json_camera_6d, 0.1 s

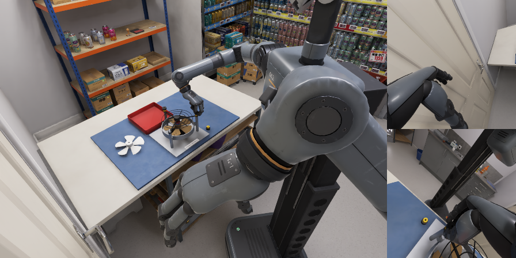R 21 -98 1319, 6 76 65, 76 39 -53, 15, tips 18 29 123, 25 58 124, 6 62 124, -14 42 57. L 23 128 358, 5 76 65, 99 -12 6, 96, tips 17 13 122, 29 -106 123, 6 -107 125, -18 -107 121. Base. Camera 946, -5 -76 -65
{"right": {"position": [0.021, -0.098, 1.319], "rotation": [0.648, -0.524, 0.552, 0.759, 0.385, -0.525], "gripper": 0.015, "thumb": [0.018, 0.029, 0.123], "index": [0.025, 0.058, 0.124], "middle": [0.006, 0.062, 0.124], "ring": [-0.014, 0.042, 0.057]}, "left": {"position": [0.023, 0.128, 0.358], "rotation": [-0.125, -0.639, 0.759, 0.991, -0.120, 0.061], "gripper": 0.096, "thumb": [0.017, 0.013, 0.122], "index": [0.029, -0.106, 0.123], "middle": [0.006, -0.107, 0.125], "ring": [-0.018, -0.107, 0.121]}, "base": [0.000, 0.000, 0.000]}

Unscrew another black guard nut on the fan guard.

{"right": {"position": [0.019, -0.098, 1.317], "rotation": [0.580, -0.556, 0.596, 0.812, 0.339, -0.475], "gripper": 0.002, "thumb": [0.018, 0.028, 0.123], "index": [0.025, 0.059, 0.124], "middle": [0.006, 0.063, 0.124], "ring": [-0.014, 0.041, 0.057]}, "left": {"position": [0.024, 0.129, 0.358], "rotation": [-0.125, -0.640, 0.758, 0.991, -0.120, 0.061], "gripper": 0.096, "thumb": [0.017, 0.013, 0.122], "index": [0.029, -0.106, 0.123], "middle": [0.006, -0.107, 0.125], "ring": [-0.018, -0.107, 0.121]}, "base": [0.000, 0.000, -0.001]}
